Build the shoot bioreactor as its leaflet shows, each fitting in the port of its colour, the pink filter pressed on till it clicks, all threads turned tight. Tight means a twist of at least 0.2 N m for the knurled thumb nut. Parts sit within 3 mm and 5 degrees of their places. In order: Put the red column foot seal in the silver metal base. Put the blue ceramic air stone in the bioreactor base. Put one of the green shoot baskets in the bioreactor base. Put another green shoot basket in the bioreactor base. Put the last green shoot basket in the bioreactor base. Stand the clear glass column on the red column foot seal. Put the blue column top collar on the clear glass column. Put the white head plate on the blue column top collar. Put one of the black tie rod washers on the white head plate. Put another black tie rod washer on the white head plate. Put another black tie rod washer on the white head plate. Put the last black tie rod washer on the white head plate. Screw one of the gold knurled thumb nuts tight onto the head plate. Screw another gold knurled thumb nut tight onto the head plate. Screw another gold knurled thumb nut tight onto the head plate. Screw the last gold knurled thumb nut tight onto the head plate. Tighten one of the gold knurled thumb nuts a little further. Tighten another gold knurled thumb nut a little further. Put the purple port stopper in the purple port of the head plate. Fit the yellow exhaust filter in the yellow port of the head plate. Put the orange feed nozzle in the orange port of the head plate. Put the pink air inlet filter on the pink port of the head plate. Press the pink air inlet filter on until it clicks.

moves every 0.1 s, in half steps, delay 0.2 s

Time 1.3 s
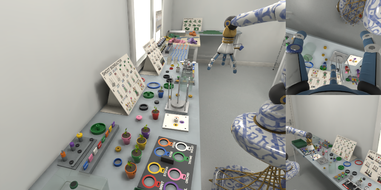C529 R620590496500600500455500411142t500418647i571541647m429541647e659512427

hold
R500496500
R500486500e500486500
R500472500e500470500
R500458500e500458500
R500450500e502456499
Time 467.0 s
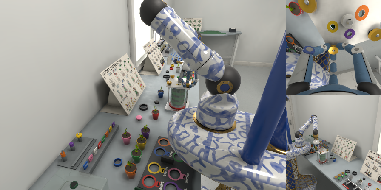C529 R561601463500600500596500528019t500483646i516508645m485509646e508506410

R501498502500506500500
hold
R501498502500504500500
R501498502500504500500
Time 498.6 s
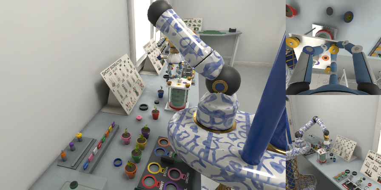C529 R546601496500600500561500579020t500483646i519507647m487509645e515509427

R499498503500502500500
R500498504500504500500
R500498504500506500500
R500498504500506500500
R499498503500506500500
R497498504500506500500
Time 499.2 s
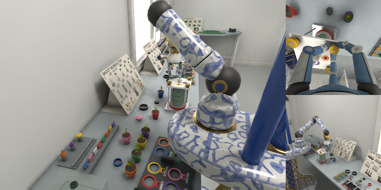C529 R546601496500600500563501578020t500483646i518508647m486508645e515509427

hold
hold
hold
hold
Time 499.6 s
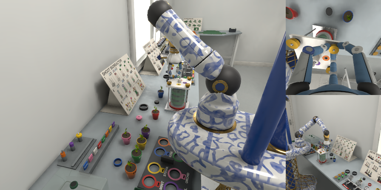C529 R546601496500600499565501576019t500483646i517510647m486508645e515509427

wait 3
R500500500500500500500
hold
Rt501528483m530481475
hold
R500500500500500500500
hold
Rt501528483i462482471
Rt501528483
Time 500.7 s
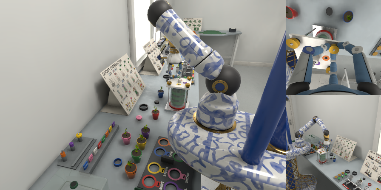C529 R546601496499600500563501577019t500483646i518510647m487508645e515509427

Rt501520489i471486482m522485484
Rt500506497i491496496m507495496
Rt500499500i500500501m499500500
Rt500499500i501500500m499501500
Rt500499500i501501500m499500500
Rt500498499i501501499m499501499
Rt500494500i504503500m494503500
Rt500493500i504503499m492504500
Rt500495501i504503500
Rm497501501
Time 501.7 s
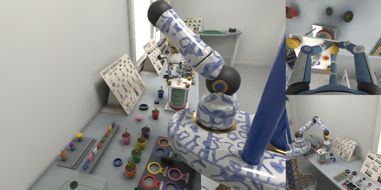C529 R546601496499600500564501577030t500477646i522512647m482511646e515509427

Ri499500500
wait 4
Rm499500500
hold
Rm499501500
hold
hold
hold
R499470503500504500500
R494440501500502500500t500503500i498499500m502499500
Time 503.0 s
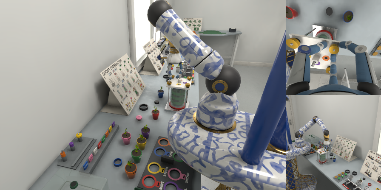C529 R546601496499600500564501577037t500473647i523513646m477513647e515509427

R472424481502490499500t500506498i494496498m506496498
R446432459502478499500t500513495i485491493m516491493
R421460438502470499500t500502499i498499499m502499499e486468416
R409492429502464499500t500496502i504502502m496502502e481478415
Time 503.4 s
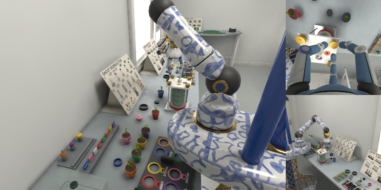C529 R542590494500600501561500579029t500477646i519511646m480511646e516502418

R402514424500462500500e483484418
R402524424500462500500e487488425
R403530425502462499500e490494431
R403534425503462501500e490496435
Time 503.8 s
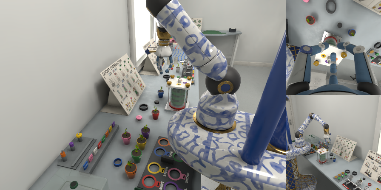C529 R525588481500600502542498591029t500477646i519511646m481511646e513499404

R403534425501462502500e491500441
R403534425500462500500e491504446
R403534425502462499500e490510448
R403534425503462501500e487512450
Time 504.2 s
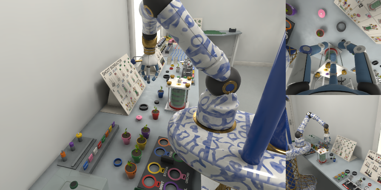C529 R503596464499600503512497599032t500476647i520511646m479512646e510499388

R404534424503462501500
R404534424502462499500
R404534424502462499500
R404532424500462500500
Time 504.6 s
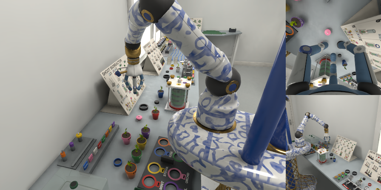C529 R483603449499600505485495599032t500476647i520511646m479512646e507502378

R404532424500462500500e478532464
R405534426502462499500e474540464
R404536424502462499500e474542469
R404534424503462501500e475542475
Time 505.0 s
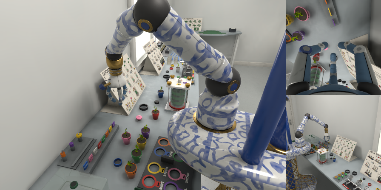C529 R465609435499600506462494592032t500476647i520511646m479512646e504507372

R405534426503462501500e474546478
R405534426502462499500e472552481
R405534426502462499500e470556487
R406532428502462499500e470560491
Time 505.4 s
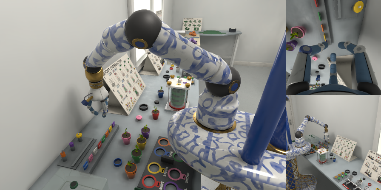C529 R442617418499600508435493576032t500476647i520511646m479512646e497519365

R408532431502464499500e471566497
R415530435502466499500
R430524447502472499500
R449516464501480502500
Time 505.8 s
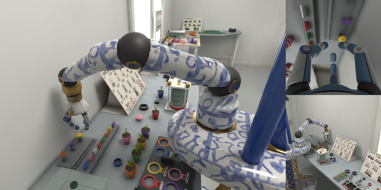C529 R425623405499600510419494559032t500476647i520511646m479512646e492529364

R473508483501490502500
hold
R498500501
R499500503498500501500
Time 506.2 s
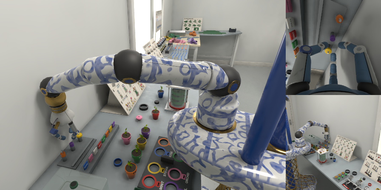C529 R414627396498599511411494546032t500476647i520511646m479512646e488539365

hold
R501498502
R502500499
R505516493500498500500
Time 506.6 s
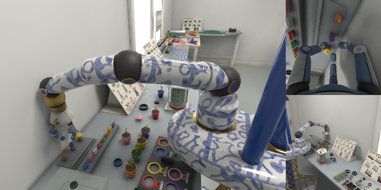C529 R413627396498599510411494545032t500476647i520511646m479512646e488539366

R509532488501496502500
R508540489
R503540494
R500534500
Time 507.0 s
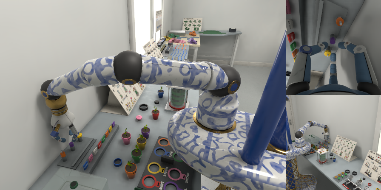C529 R415631395497599511410493544032t500476647i520511646m479512646e488540364

R498524501
R500512500
hold
hold
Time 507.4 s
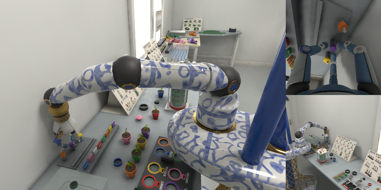C529 R414638394497599511410493544032t500476647i520511646m479512646e487544364

Rt500503500i498499500m502499500
Rt500506500i496498500m504498500
hold
Rt500506500i496498500m504498500
Rt500505500i496498500m504498500
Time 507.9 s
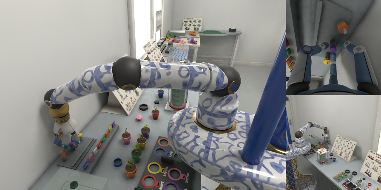C529 R415638394497599511410493544028t500478647i519511646m481511646e487544364

Rt500505500i496498500m504498500
Rt500501500i496498500m504498500
Ri498499500m504498500
Ri501500500m502499500
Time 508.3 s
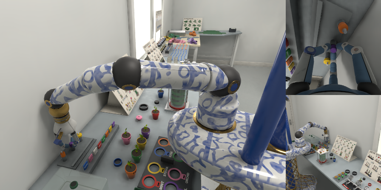C529 R415638394497599511410493544016t500485647i514509647m486508647e487544364

Rt500507497i494496497m505497497
Rt500511495i488493494m510494494
Rt500511495i487493493m510494494
hold
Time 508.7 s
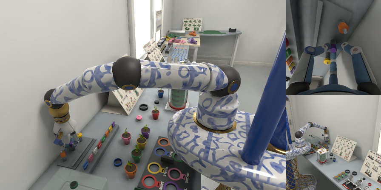C529 R414638394497599511410493544014t500485647i514508647m487507646e487544364

hold
R500496500
R500490500i489493494m510494494
R501482502
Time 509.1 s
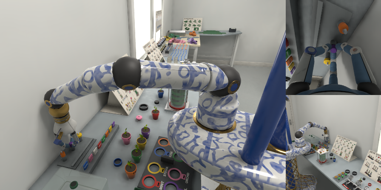C529 R415638394497599511410493544013t500486646i513508646m488507646e487544364

R501476502
R500468500
R500464500
R500476500
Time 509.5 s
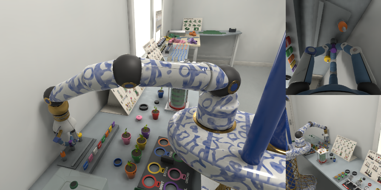C529 R415634395497599511410493544013t500486646i513508646m488507646e488540364

hold
R500498500
hold
hold
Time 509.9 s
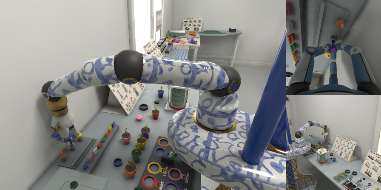C529 R415630394497599511410493544013t500486646i513508646m488507646e488539364

hold
R506472503500502500500e505486493
R519446510498508501500e516462487
R550438530498520501500
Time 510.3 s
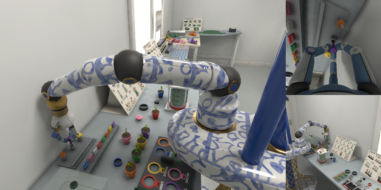C529 R415628395497599511411493544013t500486646i513508646m488507646e489538363

R580446547497532499500
R599454560497538499500t500511495i487492493m511494494
R606460561497540499500t500512494i485491491m513493492
R608464564497542499500t500513493i484490490m515492491e538436500
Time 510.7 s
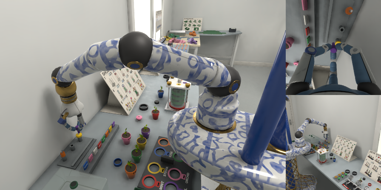C529 R429617403498600509421493561013t500486646i513508646m488507646e496522361

R608466564497544499500t500513494
R608466564498544496500m514492492
R608464564498542496500
R608464564498542496500e534458513
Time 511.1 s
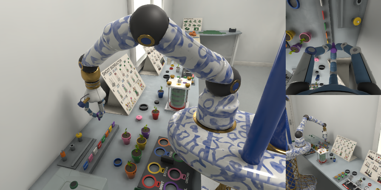C529 R452610416500600507443494582012t500487646i513507646m488507646e504509362

R608464564501542497500e533464514
R609464566501544497500e531466515
R609464566501544497500e528468521
R609464566500542496500e524472523
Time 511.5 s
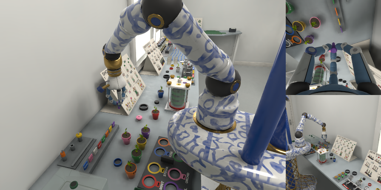C529 R474602428502600505470496595012t500487646i513507646m488507646e512500366

R609464566500542496500e521476525
R609464566500544496500e517482527
R609464566500542496500e514484529
R609464566501542497500e509488534
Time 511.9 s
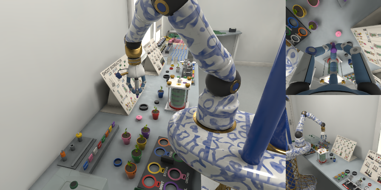C529 R497595441504600503500497600012t500487646i513507646m488507646e517494371

R610464565503542496500
R609464566502544495500
R611464567502544495500
R611464567502542495500
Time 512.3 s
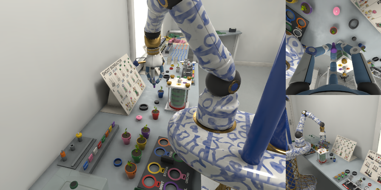C529 R519588454506600501529497596012t500487646i513507646m488507646e519492379

R611466567502542495500
R611472567502544495500e492510573
R610484565502542495500
R603508560502540495500
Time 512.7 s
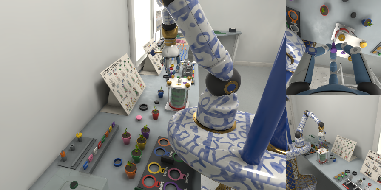C529 R542582467508600499557496582012t500487646i513507646m488507646e520491393

R589532552502534495500
R557548533503522496500
R524552514i483491490
R506534503
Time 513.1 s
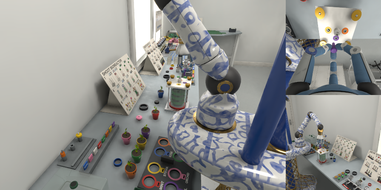C529 R560587477510599497574494566012t500487646i513507646m488507646e520496410

R502514499502500499500
Rt501510495i486492492m512493494
R498498501t501508496i488493493m509494495
R498500501
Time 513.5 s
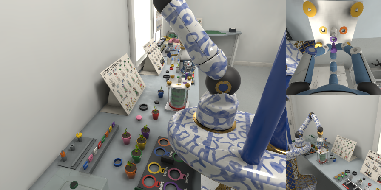C529 R561591477511599498575493566012t500487646i513508646m488507646e519497412

R500506500502500504500t501509496
R500512500503500505500t501509496
R500516500503500505500
R500518500
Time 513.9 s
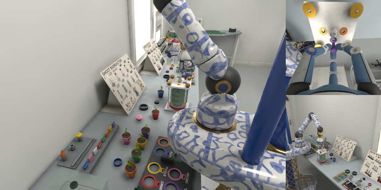C529 R560592477509600499575494566013t500486647i513508646m487507646e520496412

R500514500
R500508500
hold
hold
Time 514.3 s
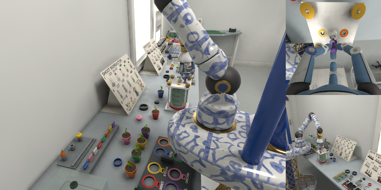C529 R560595477508600500575494566013t500486647i513508646m487507646e520496413

hold
R502502499
R502506499
R502510499
R500510500t501509496m510495495
R500510500
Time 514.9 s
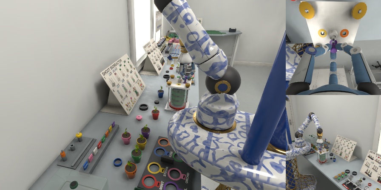C529 R560596477508600500575494566013t500486647i513508646m487507646e520497414

R500510500
R500510500
R500510500
R500510500
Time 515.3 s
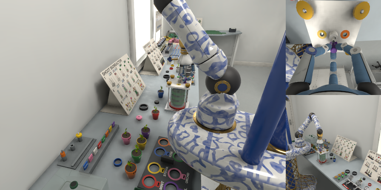C529 R560598477508600500575494566013t500486647i513508646m487507646e520497415

R500510500
R500510500e492510507
R500510500e492510507
R500508500e496506505
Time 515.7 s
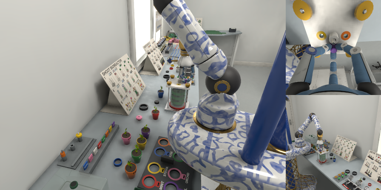C529 R560601477508600500575494566013t500486647i513508646m487507646e519499416

R500500500
Rt501510495i487491492m512494493
Rt501510495
Rt501510495
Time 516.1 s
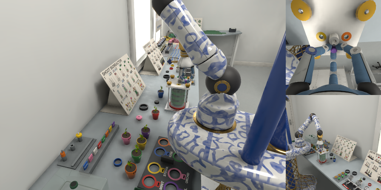C529 R560601477508600500575494566013t500487647i513508646m488507646e519499416

Rt501510495m512494494
hold
Rt501509496i487492493m511495495
Rt501506497i491494495m508496496
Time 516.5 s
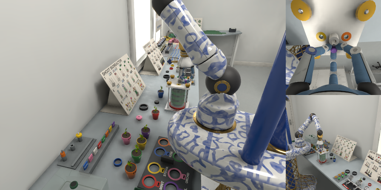C529 R560601477508600500575494566013t500487646i513508646m488508646e519499416

Rt500502499i497498499m503499499
Rt500499500i501500500m499500500
Rt500499500i501500500
Rt500498500i501501500m499501500
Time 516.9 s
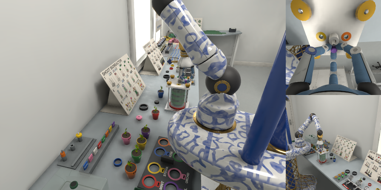C529 R560601477508600500575494566015t500486647i514508647m487508646e519499416

Rt500497500i502501499m498501499
Rt500493500i505503499m495503499
Rt500492500m495502500
Rt500492500i502501500
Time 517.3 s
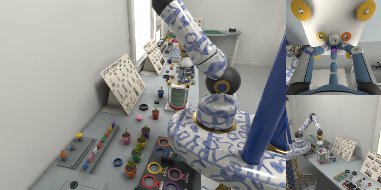C529 R560601477508600500575494566018t500484646i516509646m486509646e519499416

hold
Rt500496501i500500501
hold
hold
R500470500t500499501
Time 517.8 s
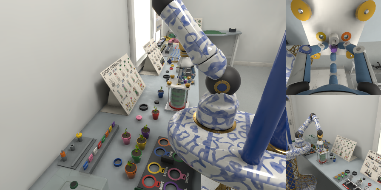C529 R560601477508600500575494566029t500476646i519511646m481511646e519499416

R495440498499498498500t500495501i504502500m496502501
R468426483498486501500t500496500i505503500m495503501
R434432467496474502500t500498500
R406458453497462504500m497502500e501474413
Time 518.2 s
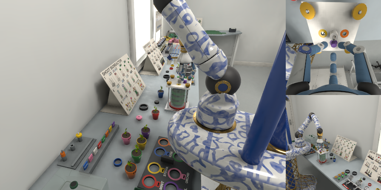C529 R558592476508600500573495568036t500472647i522513647m479512647e520495410

R389486446497454504500
R382508441497452504500
R383518443497452504500
R384526442497452506500
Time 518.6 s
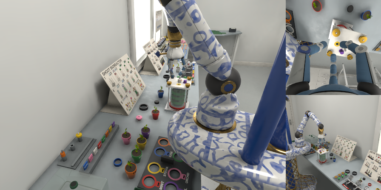C529 R537587466506600500549497587040t500472647i524514647m476514647e520491393

R385532444497452506500
R387536443498452505500e491508466
R387538443498454505500e484514470
R387540443498454505500e480514476
